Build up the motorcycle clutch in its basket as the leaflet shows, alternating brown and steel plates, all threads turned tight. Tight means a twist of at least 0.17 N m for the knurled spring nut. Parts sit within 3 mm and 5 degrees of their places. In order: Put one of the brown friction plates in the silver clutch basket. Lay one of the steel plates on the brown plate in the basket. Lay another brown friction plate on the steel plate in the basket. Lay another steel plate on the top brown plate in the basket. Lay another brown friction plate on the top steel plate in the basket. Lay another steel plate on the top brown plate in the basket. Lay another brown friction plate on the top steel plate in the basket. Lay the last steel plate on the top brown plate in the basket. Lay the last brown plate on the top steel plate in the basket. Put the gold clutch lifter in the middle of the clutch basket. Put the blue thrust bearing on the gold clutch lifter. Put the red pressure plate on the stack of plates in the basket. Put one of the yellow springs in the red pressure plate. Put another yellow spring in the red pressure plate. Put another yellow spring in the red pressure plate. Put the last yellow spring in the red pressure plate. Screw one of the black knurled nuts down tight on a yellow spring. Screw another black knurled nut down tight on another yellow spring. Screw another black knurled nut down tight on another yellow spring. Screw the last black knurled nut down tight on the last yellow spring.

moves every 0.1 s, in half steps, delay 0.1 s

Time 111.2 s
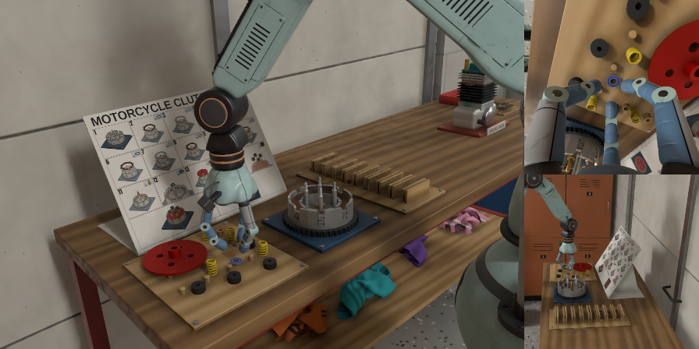C521 R482610446501600499438502578031t500476646i520511646m480512647e536481430

R499532498
R498534501
R500528500
R500518500
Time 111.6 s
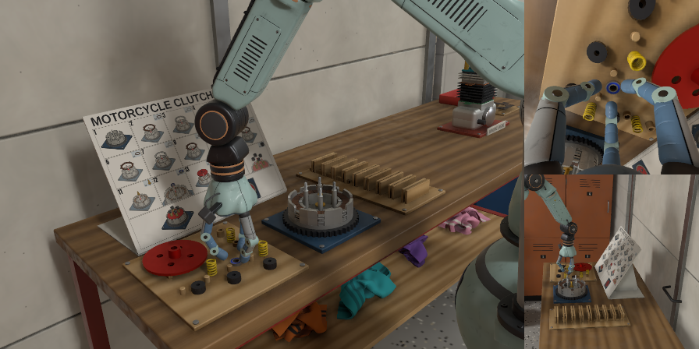C521 R482615446501600498438502578031t500476646i520511646m480512647e533484431

R500508500
R500504500
hold
hold
Rt500504500i496498500m504498500
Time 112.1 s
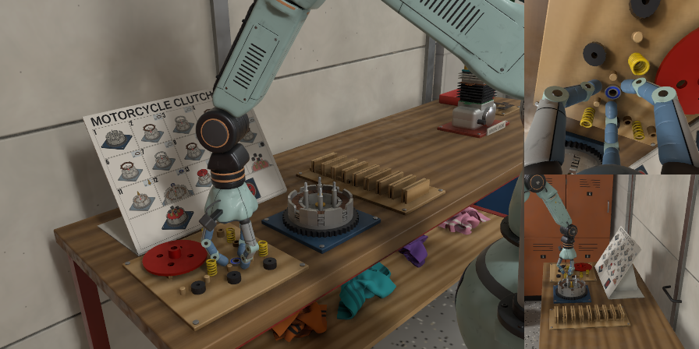C521 R482618446501600499438502578030t500476646i520511646m480511646e532486431

hold
Rt500504500
Rt500504500i496498500m504498500
Rt500504500i496498500m504498500
